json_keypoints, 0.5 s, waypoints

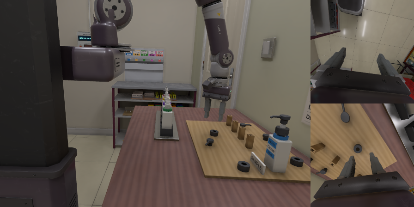R 163 -558 81, 1 1 -100, 54 84 2, 44. L 442 245 273, 0 0 -100, 0 100 0, 94. Base. Camera -554 -312 310, 97 -2 -25, -1 -100 4
{"right": {"points": [161.3, -560.0, 201.1, 145.6, -585.3, 80.5, 180.3, -531.3, 81.7]}, "left": {"points": [442.2, 244.8, 393.2, 441.9, 301.7, 273.2, 441.9, 187.7, 273.3]}, "base": [0.0, 0.0, 0.000]}

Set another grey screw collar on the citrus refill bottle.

{"right": {"points": [146.5, -563.9, 178.2, 133.7, -593.1, 58.2, 159.0, -534.1, 58.3]}, "left": {"points": [442.5, 244.9, 393.0, 442.3, 302.0, 273.0, 442.3, 188.0, 272.9]}}
